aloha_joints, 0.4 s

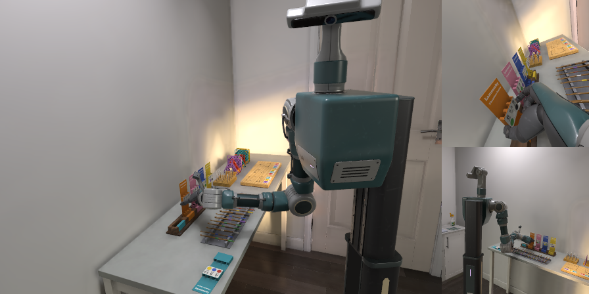R joints -8 12 4 104 -51 -72 145, 468 -423 101, 78 -39 -48, -45 -89 0, 34, tips 15 13 125, 15 80 126, 6 44 66, -10 42 59, -22 41 54. Torso joints 793. Base. Camera 341 670 625, -3 -96 -26, -100 4 -5
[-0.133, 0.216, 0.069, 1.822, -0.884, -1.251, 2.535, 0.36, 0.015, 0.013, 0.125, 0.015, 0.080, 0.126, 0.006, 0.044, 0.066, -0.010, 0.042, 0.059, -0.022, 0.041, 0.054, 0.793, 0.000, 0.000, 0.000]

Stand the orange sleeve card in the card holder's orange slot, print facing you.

[-0.133, 0.215, 0.069, 1.823, -0.884, -1.253, 2.534, 0.41, 0.015, 0.010, 0.125, 0.015, 0.084, 0.126, 0.007, 0.044, 0.066, -0.010, 0.042, 0.059, -0.021, 0.041, 0.053, 0.793, 0.000, 0.000, 0.000]
